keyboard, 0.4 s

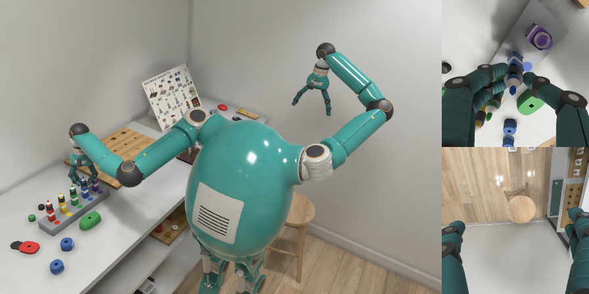R 444 663 1379, 0 100 0, -85 0 52, 126, tips 0 -75 146, 12 74 147, -12 74 147. L -471 1001 1192, -2 100 -4, 100 2 4, 18, tips 0 18 145, 12 -17 147, -12 -17 146. Base. Camera 1896, 5 55 84, 100 -9 0

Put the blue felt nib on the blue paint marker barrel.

L> r4 i2 q25 l1 z7 thumb 0 3 0 index 0 -3 0 middle 0 -2 0
